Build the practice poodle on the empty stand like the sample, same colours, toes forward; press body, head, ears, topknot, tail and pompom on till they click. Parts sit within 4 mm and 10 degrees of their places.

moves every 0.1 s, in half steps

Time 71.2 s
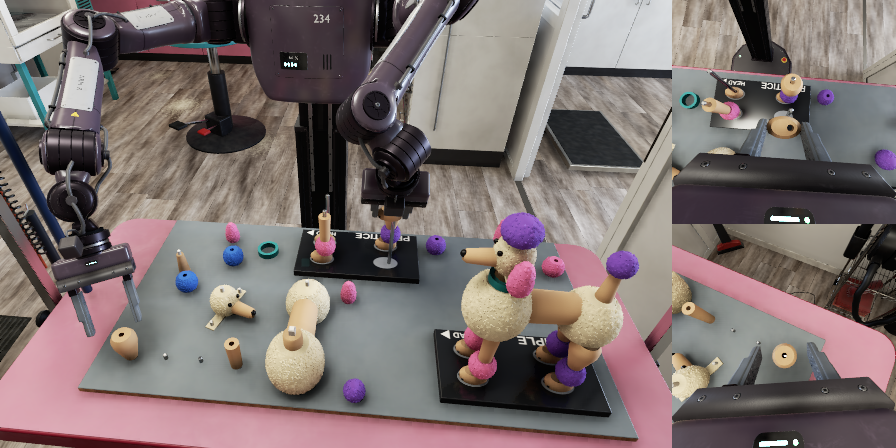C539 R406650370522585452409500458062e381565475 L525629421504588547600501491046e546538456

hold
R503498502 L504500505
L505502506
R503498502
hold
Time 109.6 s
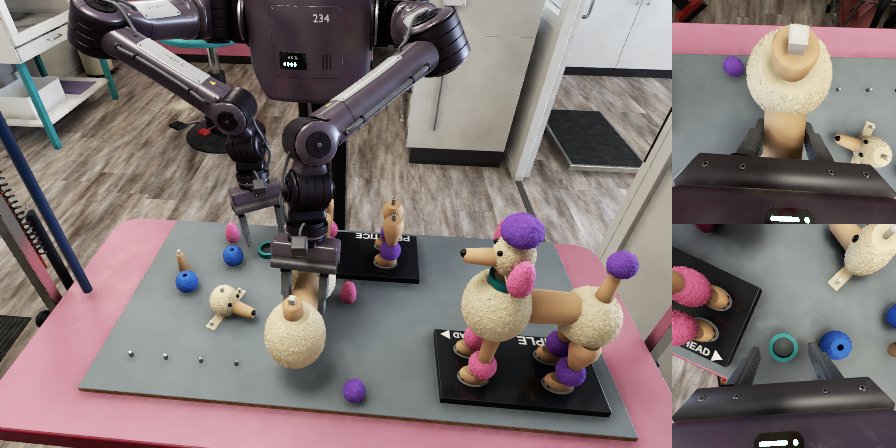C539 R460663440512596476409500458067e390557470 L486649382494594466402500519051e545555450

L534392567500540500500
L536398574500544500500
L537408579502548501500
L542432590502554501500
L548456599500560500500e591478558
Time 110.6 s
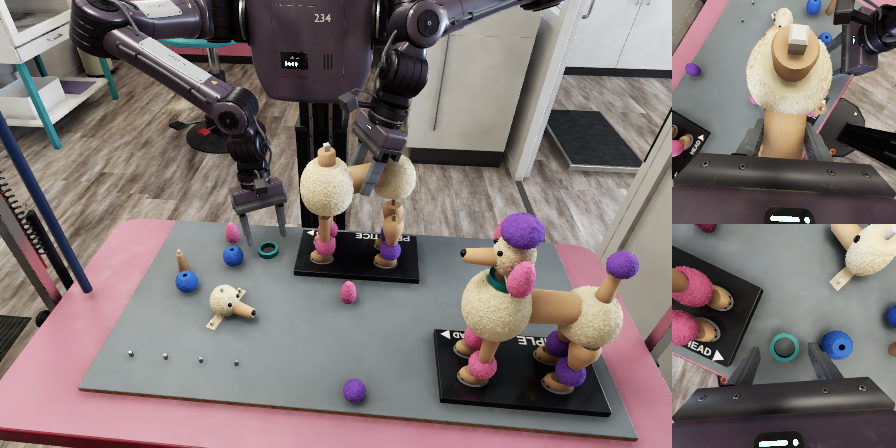C539 R460663440511596476409500458067e390557470 L511619432467594489469501595051e595540482

L549488605501560498500
L541490585502550501500
L528494561502536501500
L513496534501520498500
hold
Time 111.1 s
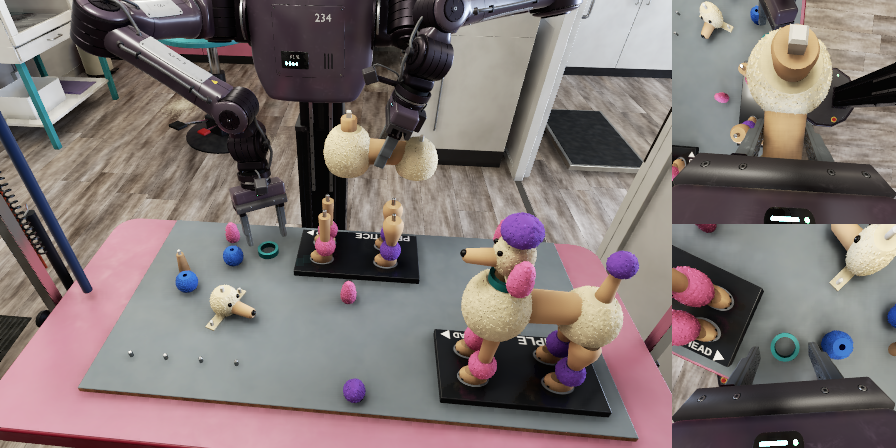C539 R460663440511596476409500458067e390557470 L521617451466594503509501600051e605546494

hold
hold
hold
hold
hold
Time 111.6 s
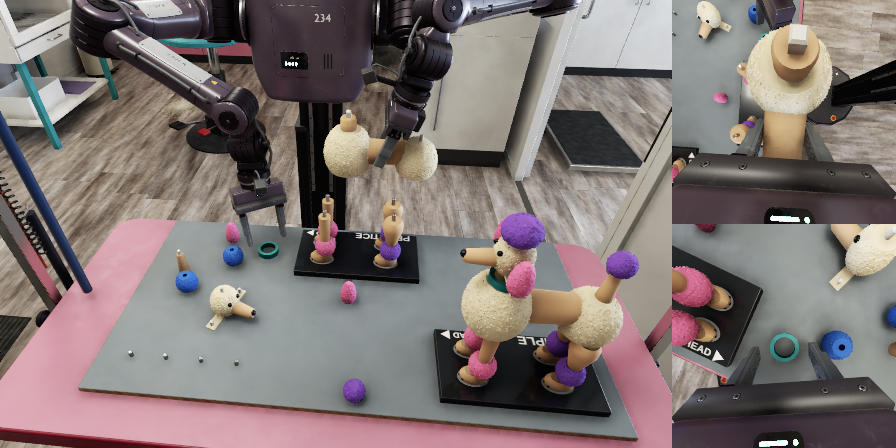C539 R460663440511596476409500458067e390557470 L521617451466594503509500600051e605546493

L498496503
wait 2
L498498503
hold
R499512502 L490500493
R498534503 L478506475e477480470
R498542503 L467514460e466474457
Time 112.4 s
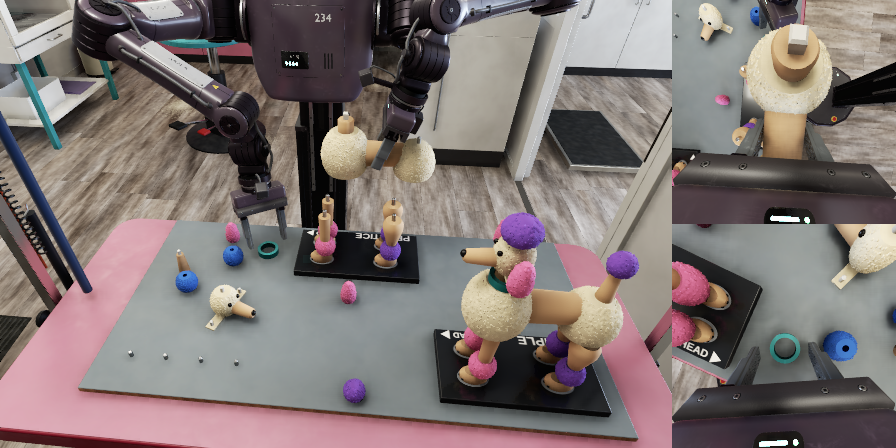C539 R460667440511596476409500458067e391559470 L519618449466594503509500600051e603544490

R497530501 L461518451e459476450
R497514501 L464520453499500502500e457484450
R499504504 L470522460
L478522472
L487524486
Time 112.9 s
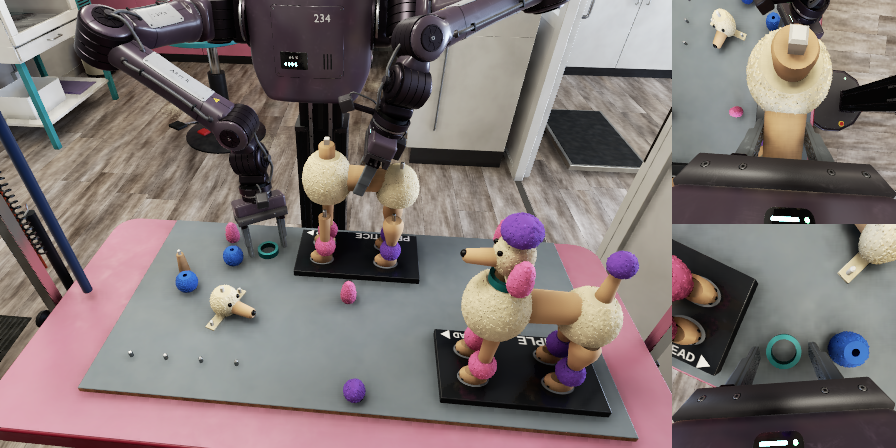C539 R460671440511596476409500458067e392562469 L510625437466594503509500600051e593540479

L493522495
L499518502
L501516503
L499520504
L499522502e496516488
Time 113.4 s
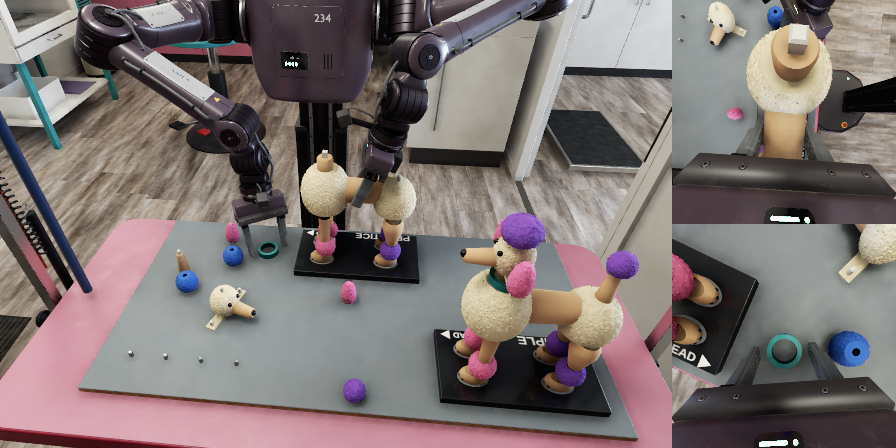C539 R460671440511596476409500458067e392562469 L509631436465594503509501600051e592543476

L501518503e498520489
L502518504e500522490
L502526504e500520490
L504528505e494512491
hold
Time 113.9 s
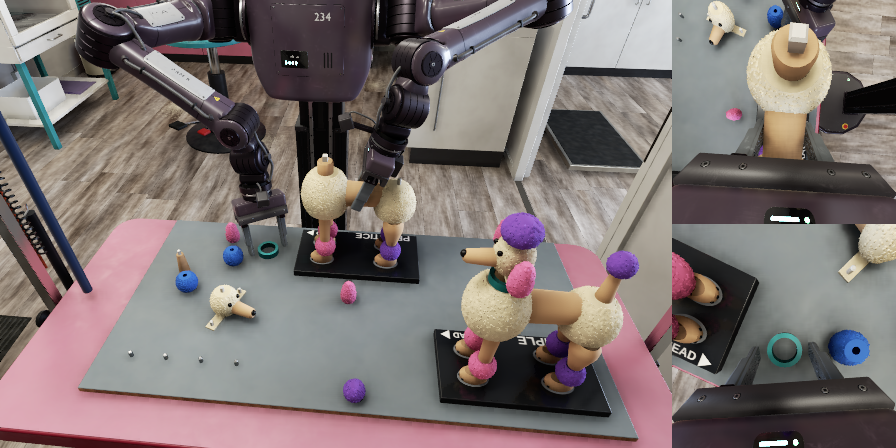C539 R460671441511596475409500458067e392562469 L509632436464593503509501600051e593546476

hold
hold
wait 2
R499498497
R498500496
hold
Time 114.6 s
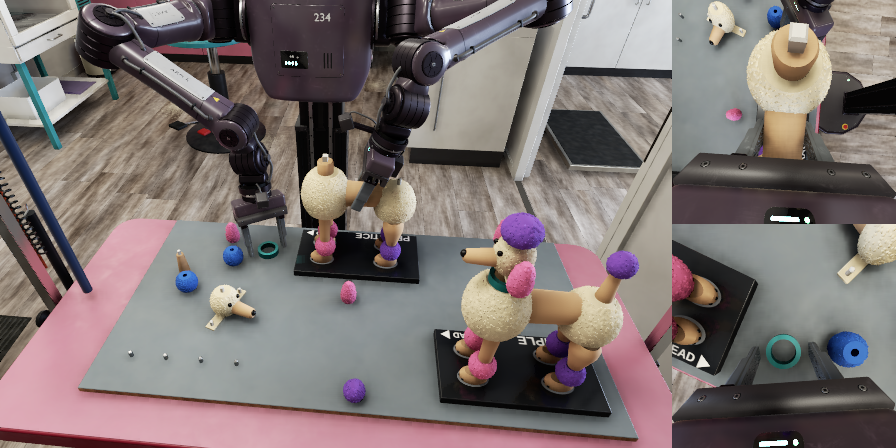C539 R460671440511596475409500458067e392562469 L509632436464593503509501600051e593546476

hold
hold
L499512504
R500498500500500500464 L498502503501500496512
L498500503
R498498503 L498498503
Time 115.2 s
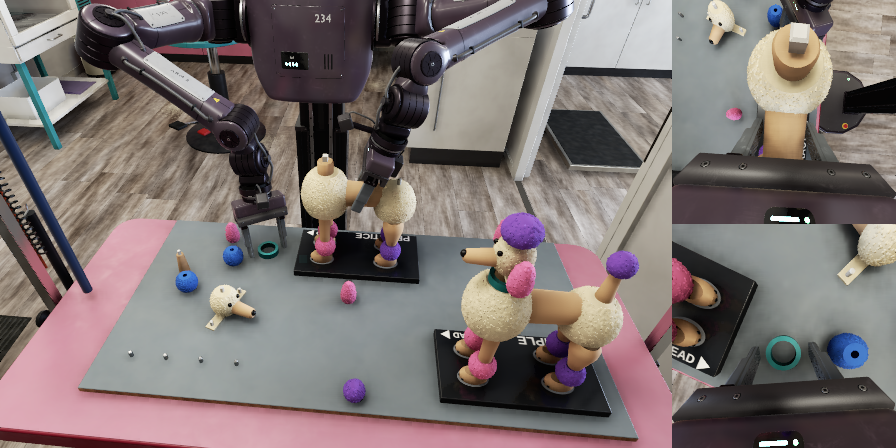C539 R460671440511596476409500458067e391562469 L509632435465594503509500600063e593546476

hold
hold
hold
hold
hold
hold
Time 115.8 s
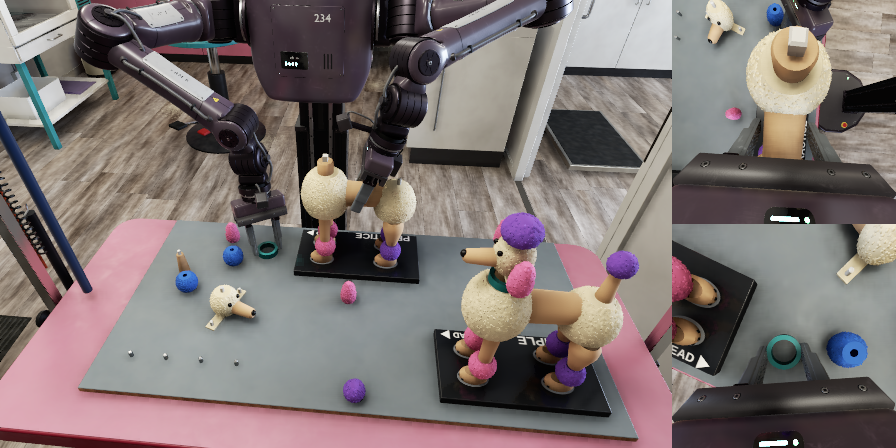C539 R460671440511596476409500458045e391562469 L509632436466594503509500600063e593546475

hold
hold
hold
R499500504
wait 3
L503470502
